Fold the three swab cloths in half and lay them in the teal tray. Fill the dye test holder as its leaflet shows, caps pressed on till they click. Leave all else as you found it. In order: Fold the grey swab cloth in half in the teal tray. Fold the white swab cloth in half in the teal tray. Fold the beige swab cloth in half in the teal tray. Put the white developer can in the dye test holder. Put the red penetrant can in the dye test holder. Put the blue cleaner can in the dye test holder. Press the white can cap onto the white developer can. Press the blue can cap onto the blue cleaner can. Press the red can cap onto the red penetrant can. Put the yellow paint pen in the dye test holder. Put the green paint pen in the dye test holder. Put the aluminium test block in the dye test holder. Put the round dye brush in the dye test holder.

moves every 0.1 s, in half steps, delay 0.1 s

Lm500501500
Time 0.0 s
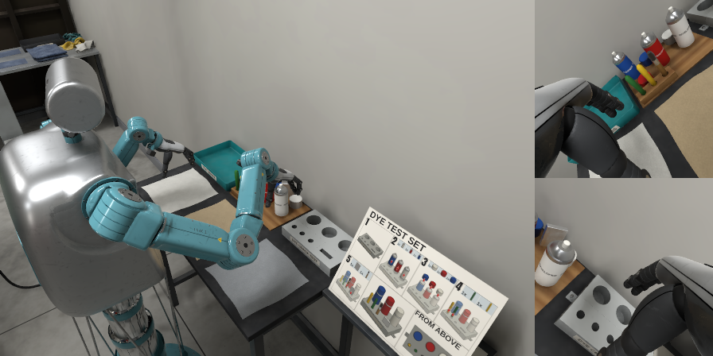C535 R508707515500600500581500559096t515488623i521606624m504606625e476684433 L413705561500600500419500441096t515512623i521394624m504394625e341707543

R499502493t500506501i500494501m500494500 L507502494t500494501i500506501m500506500
R500504480t500511501i500489501m500488500 L518508484t500489501i500511501m500512500
R501508470t500511501i500488501m500488500 L527512475t500489501i500512501m500512500
R499510464500502500500t500512500i500488500m500488500 L533512471500502500500t500488500i500512500m500512500
R498510462t500512500i500489500m500488500 L536514468t500488500i500511500m500512500
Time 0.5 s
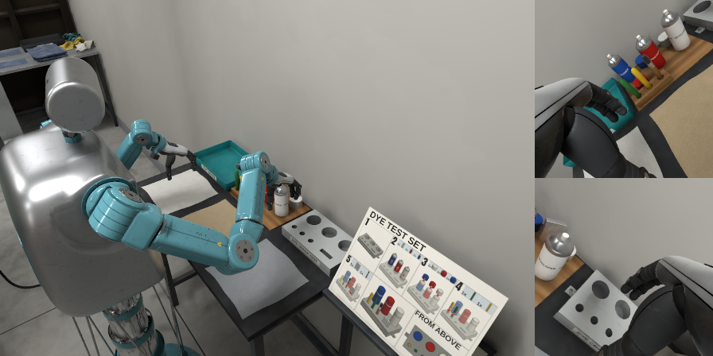C535 R507709510500600500581500559077t515501624i521592626m504593625e476686427 L418707556500600500419500441077t515500624i521408626m504407625e345708542

R499512458t500512500i500489500m500488500 L538516464500502500500t500488500i500511500m500511500
R499514453t500509500i500495500m500497500 L541518462t500491500i500505500m500503500
R498514451500502500500t500501500i500499500m500499500 L545518459t500499500i500501500m500501500
R499514449t500503500i500497500m500498500 L548520456500502500500t500497500i500503500m500502500
R500514447t501514499i500490499m500493499 L548520456t501486499i500510499m500507499
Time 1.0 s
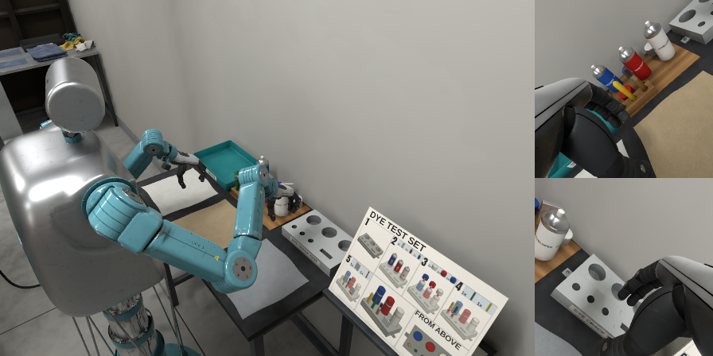C535 R507712497501600500582499558057t515511624i521583626m504584625e475688415 L430712546499600500418500442057t515489624i521417626m504416625e354709536

R499516445499502502500t500501500i500499500m500498500 L551520455501502498500t500499500i500501500m500502500e532500488
R498516442 L553520451i500498500e532492508
R498516442500502500500m500502500 L553522451498502499500e535488520
R498518442 L551524450498504499500e538486522
R498520442 L550528448e539490506
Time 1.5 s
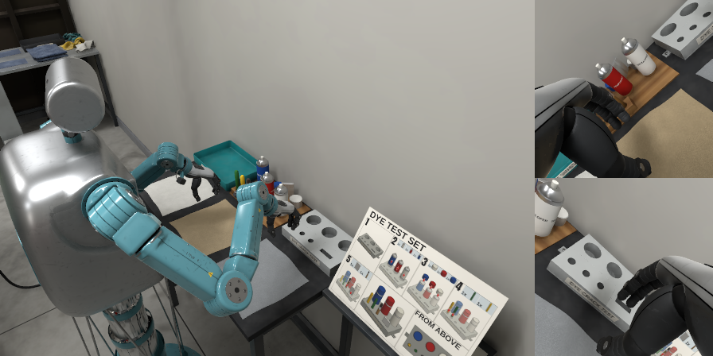C535 R506717482500600500582499557054t515513624i521581626m504582625e472689398 L444718533500600500417500444054t515487624i521419625m504418625e364707538

R495522443499502502500 L548530447e537496481
R493526447 L546530446e533500466
R489530451 L543532445
R486536459 L541532444
R482542461 L540532446
